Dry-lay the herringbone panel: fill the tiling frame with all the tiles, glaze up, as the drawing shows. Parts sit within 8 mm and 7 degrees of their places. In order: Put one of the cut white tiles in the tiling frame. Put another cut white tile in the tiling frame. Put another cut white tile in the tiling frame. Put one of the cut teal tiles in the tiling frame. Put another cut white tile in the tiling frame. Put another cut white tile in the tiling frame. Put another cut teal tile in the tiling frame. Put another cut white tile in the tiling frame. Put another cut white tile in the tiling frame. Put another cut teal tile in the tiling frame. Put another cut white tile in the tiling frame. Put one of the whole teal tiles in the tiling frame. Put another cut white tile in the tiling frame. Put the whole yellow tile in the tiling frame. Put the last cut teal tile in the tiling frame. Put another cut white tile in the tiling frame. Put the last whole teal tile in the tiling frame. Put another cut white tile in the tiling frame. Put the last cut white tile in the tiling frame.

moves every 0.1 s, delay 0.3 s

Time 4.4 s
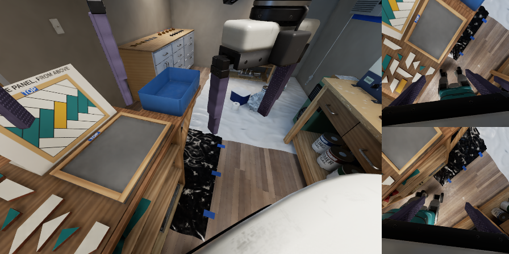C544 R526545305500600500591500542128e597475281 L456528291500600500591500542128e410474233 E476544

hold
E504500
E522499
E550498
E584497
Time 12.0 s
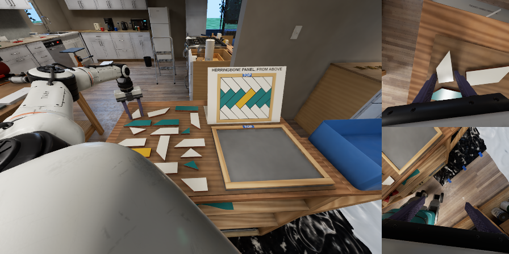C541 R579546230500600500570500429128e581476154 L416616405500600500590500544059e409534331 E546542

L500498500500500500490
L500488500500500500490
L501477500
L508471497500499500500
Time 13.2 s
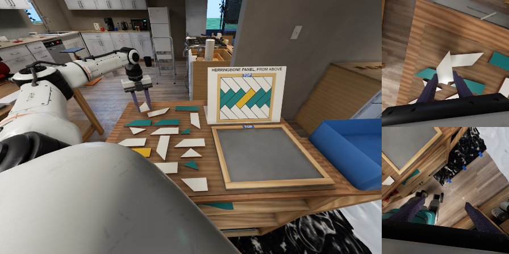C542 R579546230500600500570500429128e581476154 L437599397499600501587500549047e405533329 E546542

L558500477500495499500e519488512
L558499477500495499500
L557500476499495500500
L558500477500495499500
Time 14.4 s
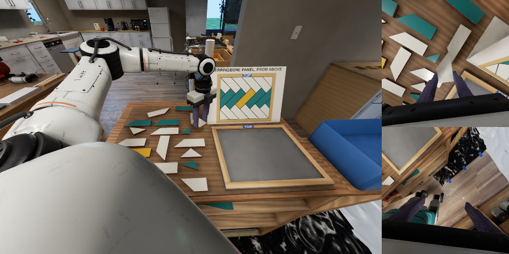C541 R579546230500600500570500429128e581476154 L513599368499600500573501568047e440522344 E546542

L541519484500496499500
L529517489
L518512493501499499500
L509506497
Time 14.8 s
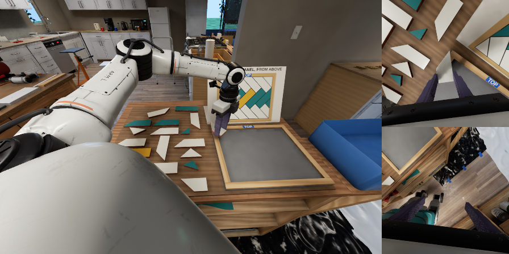C541 R579546230500600500570500429128e581476154 L535604359499600499568501573047e461522344 E546542

hold
hold
hold
hold
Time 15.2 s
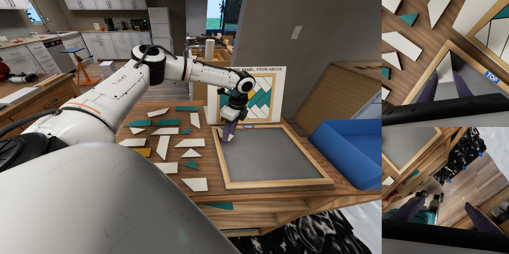C541 R579546230500600500570500429128e581476154 L542609356500600500567500574047e470525343 E546542

L500501501
L501503501
L501506500
L500507500
L499507500500499500500
L499506500e502500500
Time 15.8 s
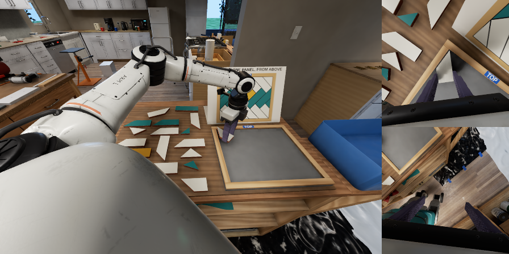C541 R579546230500600500570500429128e581476154 L542609357500600500567500574047e470525343 E546542

L499505500e502500500
L500502500e501500500
Le501500500
hold
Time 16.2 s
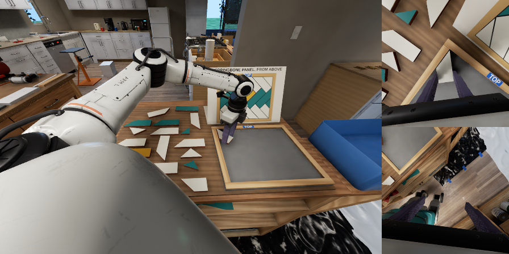C542 R579546230500600500570500429128e581476154 L542613357500600500566500575047e471526343 E546542

L500500500
hold
L500500500500500500510
L500500500500500500507
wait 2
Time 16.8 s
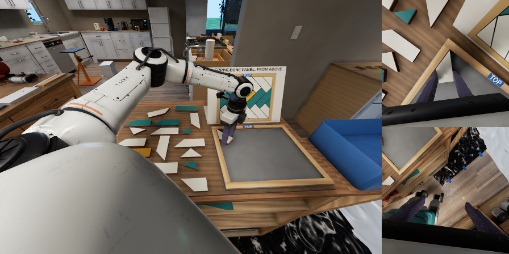C541 R579546230500600500570500429128e581476154 L542613357500600500566500575047e471526343 E546542

L500499500
L500492500
L498485501500501500500
L492481502500505500500
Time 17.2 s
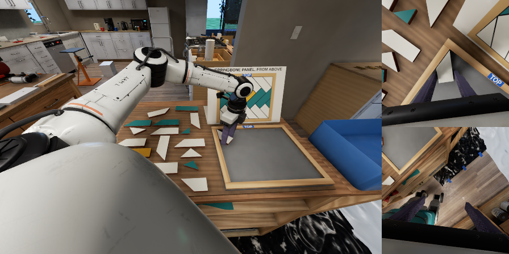C541 R579546230500600500570500429128e581476154 L542613357500600500566500575054e471526343 E546542

L484480504500510500500
L471483509500519500503
L459487512500527501500
L449492514499532501500e454499502
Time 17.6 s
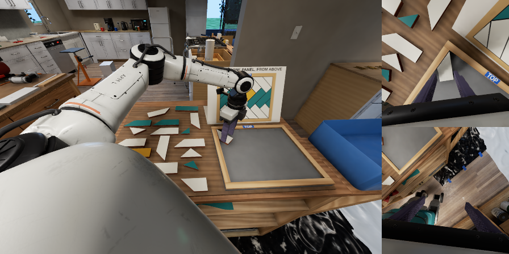C541 R579546230500600500570500429128e581476154 L541608357500600500569500573054e468524344 E546542

L444495515499535500500e449501499
L441498514500537500500e446503495
L441499512500538501500
L441500511500538501500
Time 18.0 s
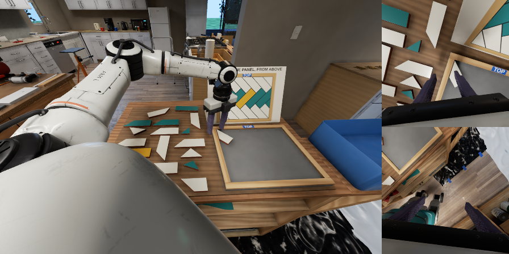C541 R579546230500600500570500429128e581476154 L524602362500600500590500543057e452522345 E546542

L441500511500538501500
L440500510500538501500
L441500508500538501500
L441500507500538501500
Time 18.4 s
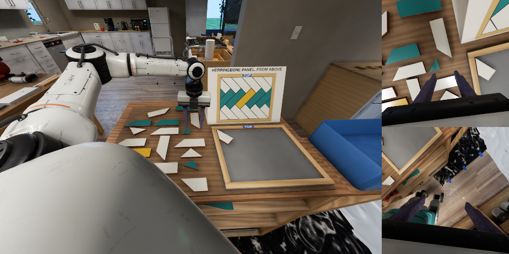C541 R579546230500600500570500429128e581476154 L498601367501600500599499488057e428525341 E546542

L440500506500538501500
L440501505500538501500
L440502504500537501500
L441507503500537501500e473517470
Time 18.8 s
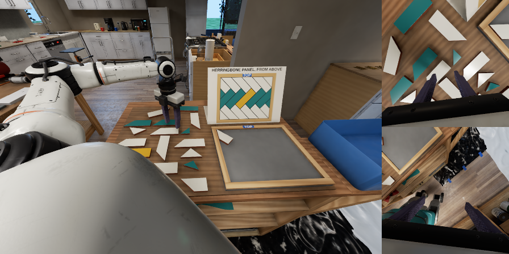C541 R579546230500600500570500429128e581476154 L472601370501600500577500436057e408532331 E546542

L444512502500536501500e477518471
L450518501500532501500e481515473
L457522500500528501500e486510478
L469519500500520501500
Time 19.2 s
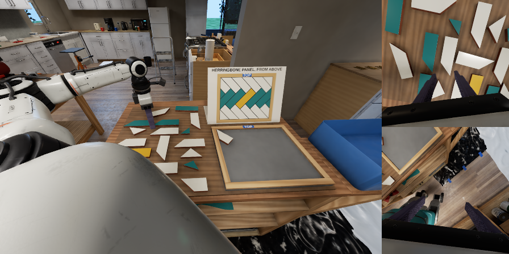C541 R579546230500600500570500429128e581476154 L446602372501600500532500405057e394539318 E546542

L480513500500513501500
L491507500
hold
hold
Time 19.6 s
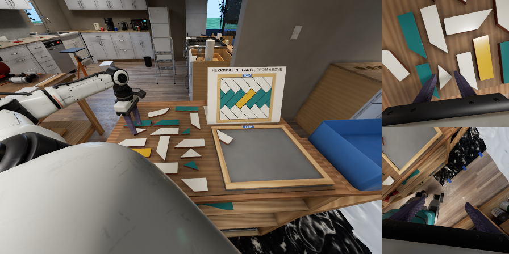C541 R579546230500600500570500429128e581476154 L427612372500600500490500401057e387545308 E546542

hold
L500502500
L500505500
L500507500
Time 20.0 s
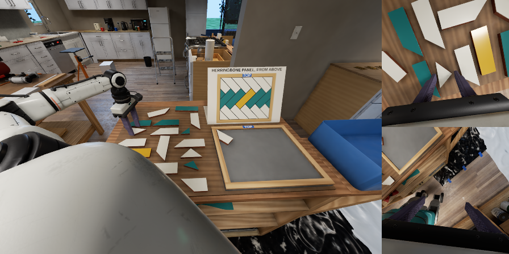C541 R579546230500600500570500429128e581476154 L425613372500600500487500401057e387545307 E546542

L500506501500500500460
L500504500500500500460
L500502500500500500460
L500500500
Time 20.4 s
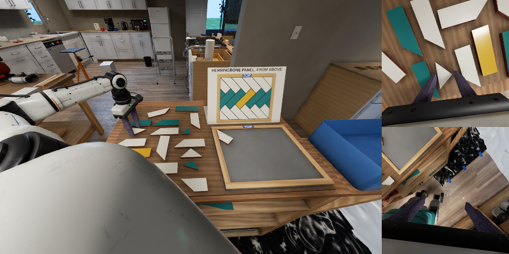C541 R579546230500600500570500429128e581476154 L425614372500600500487500401057e387545307 E546542

L500500500500500500490
L500500500500500500490
L500498500500500500490
L500489500
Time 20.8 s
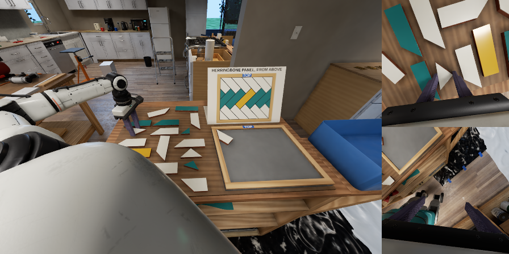C541 R579546230500600500570500429128e581476154 L425615372500600500487500401046e387544308 E546542

L502478500
L508472500500501500500
L518471500500503500500
L532476500500504500500e510496516
L545482499500506500500
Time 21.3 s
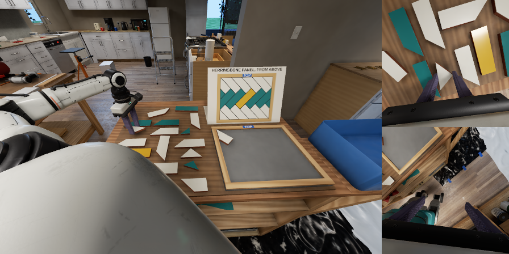C542 R579546230500600500570500429128e581476154 L426611372500600500487500401046e387544307 E546542

L555488496500507500500
L561493493500507500500
L563497490500508499500
L562499487500508499500
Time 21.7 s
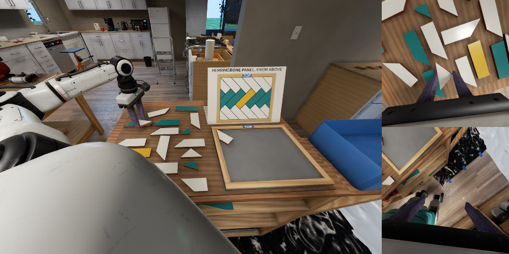C541 R579546230500600500570500429128e581476154 L439600372500600500481500402046e391542314 E546542

L561500483499508499500
L560500480499508499500
L559500477500508499500
L557499473500508499500e539484520
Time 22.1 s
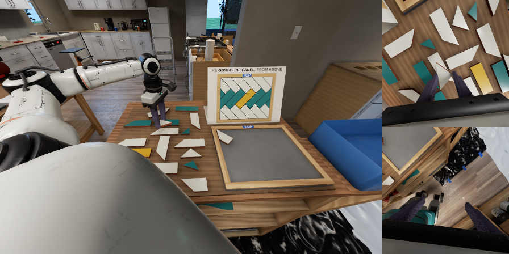C541 R579546230500600500570500429128e581476154 L465598368499600501469500405046e403534327 E546542

L555499469500507499500e542484518
L553499466500507499500e543486515
L550501461500508499500e543488512
L548500459500508499500
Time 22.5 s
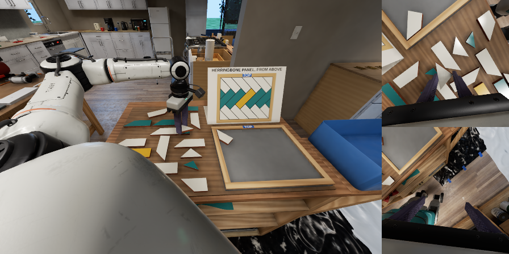C542 R579546230500600500570500429128e581476154 L491598358499600500458500409046e419528338 E546542

L546499457500508499500
L543500454499508500500
L539505452499508500500e549493500
L536510453500507499500e548495497
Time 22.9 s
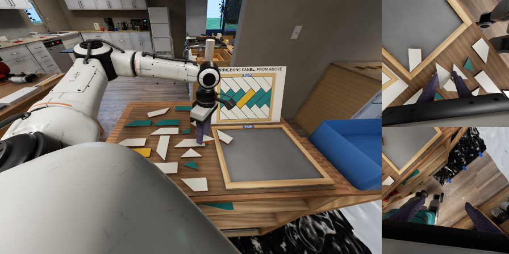C542 R579546230500600500570500429128e581476154 L513598342500600501448500414046e439522343 E546542

L531515457500506499500e545501495
L525518462499506499500e539506494
L517516472499504499500
L510511483500502499500
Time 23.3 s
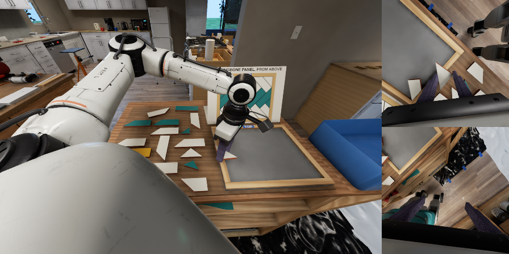C541 R579546230500600500570500429128e581476154 L531600322499600501439500421046e461519344 E546542

L504505492
hold
L500500500
hold
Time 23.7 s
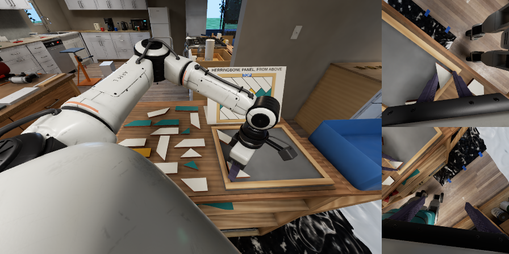C541 R579546230500600500570500429128e581476154 L539607309500600500434500425046e474522342 E546542

hold
L501502501
L501505502
L501507502
L500507501
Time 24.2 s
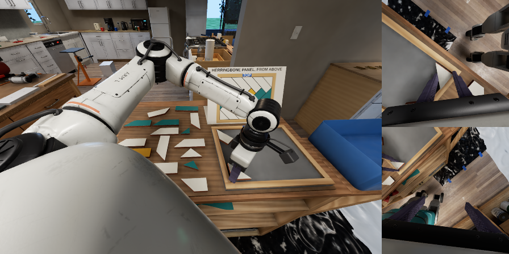C541 R579546230500600500570500429128e581476154 L540608308500600500434500425046e475522342 E546542

L499507499
L499506498
L499504499
hold
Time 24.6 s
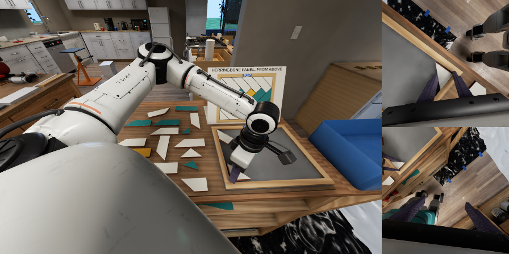C541 R579546230500600500570500429128e581476154 L540610309500600500434500425046e475523342 E546542

hold
hold
L500500500500500500510
L500500500500500500507
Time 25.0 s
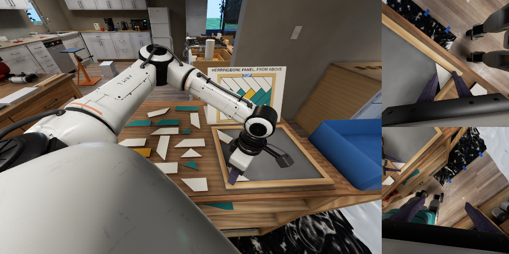C541 R579546230500600500570500429128e581476154 L540612309500600500434500425046e475524342 E546542

hold
hold
L500496500
L500490500
L497486503500502500500
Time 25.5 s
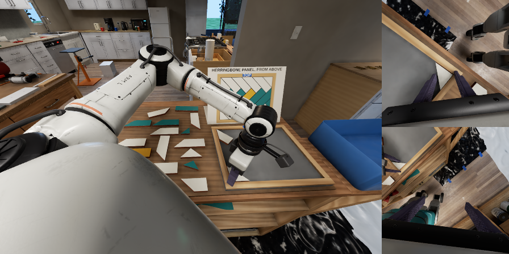C541 R579546230500600500570500429128e581476154 L540612309500600500434500425056e475524342 E546542

L491484508500504500500
L481486516499507500503
L469488526500511501500e460495507
L458492532500515501500e448497506
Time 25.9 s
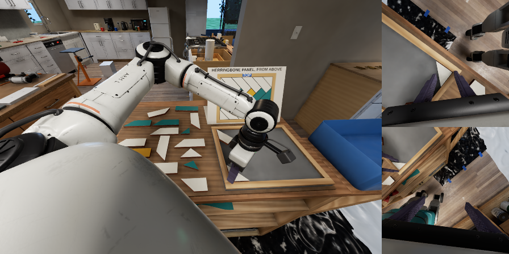C541 R579546230500600500570500429128e581476154 L539608310500600500432501427053e474523342 E546542

L451495534500518500500e438503503
L447497535500519500500e434508498
L445499534500519501500e436509492
L444500532500519501500
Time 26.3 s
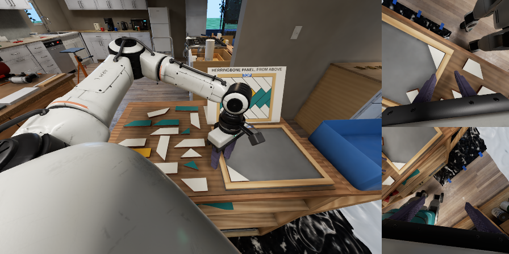C541 R579546230500600500570500429128e581476154 L524603321500600500420500440058e457521345 E546542

L443500530501519501500
L441503527501519501500
L441508525500519501500
L445514521500517501500
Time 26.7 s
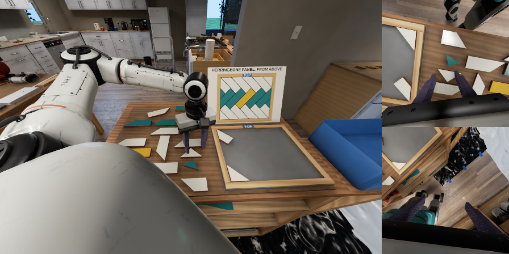C541 R579546230500600500570500429128e581476154 L500602335501600500406501465058e428525341 E546542

L452519517501515501500
L462519512501512501500
L474515508500508501500
L485510505500505501500
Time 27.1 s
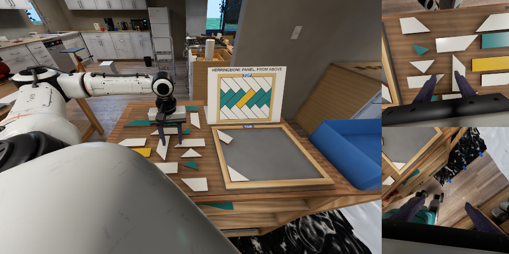C541 R579546230500600500570500429128e581476154 L475607345501600500400501491058e404534328 E546542

hold
hold
hold
hold
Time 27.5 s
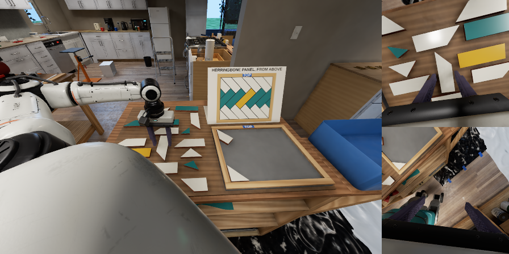C541 R579546230500600500570500429128e581476154 L465612348500600500400500502058e396538320 E546542

L500502500
L500505500
L500509500
L500509500500499500460
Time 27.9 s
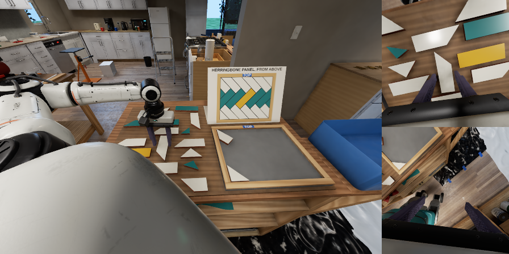C541 R579546230500600500570500429128e581476154 L465612348500600500400500502058e396538320 E546542

L500506500500499500460
L500502500500500500460
hold
L500500500500500500460
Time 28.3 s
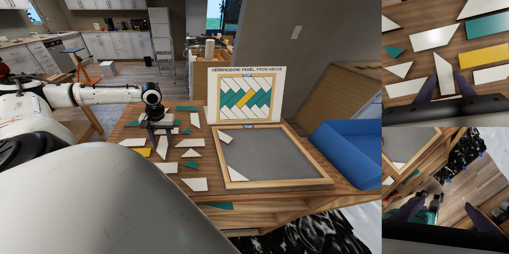C541 R579546230500600500570500429128e581476154 L465616348500600500400500502058e396537321 E546542

L500500500500500499490
L500498500500500499490
L500489500500500500490
L501478500
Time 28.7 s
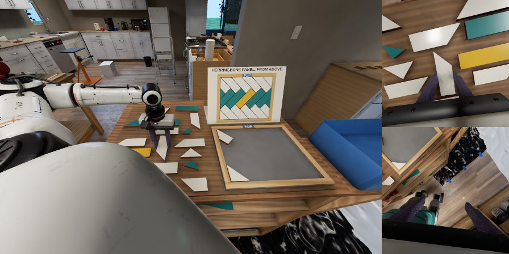C541 R579546230500600500570500429128e581476154 L465616348500600500400500502047e397537321 E546542

L508471498500498500500
L518470495500496500500
L532475492500494500500
L544481489500492500500
